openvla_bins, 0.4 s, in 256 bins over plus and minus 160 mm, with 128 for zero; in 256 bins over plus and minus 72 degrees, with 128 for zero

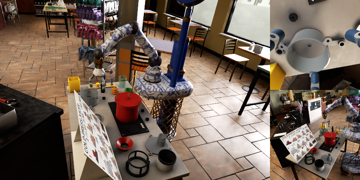R -273 -37 1430, -8 86 50, -42 43 -80, 110, tips 0 -63 147, 54 31 146, -54 32 147. Base. Camera 878, 9 -86 -50

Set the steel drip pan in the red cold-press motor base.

120 199 103 126 143 136 196 128 128 128 128 128 128 128 128 128 128 128 128
